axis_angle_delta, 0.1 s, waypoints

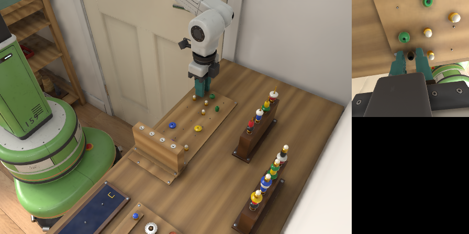R 684 251 21, 0 0 -100, -7 -100 0, 22. Base. Camera 1015 -381 688, -38 55 -75, 84 54 -3

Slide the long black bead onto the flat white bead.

position: 0.0 -0.1 -0.2; rotation: -0.03 -0.85 -0.53 0.2
base: 0.0 0.0 0.0
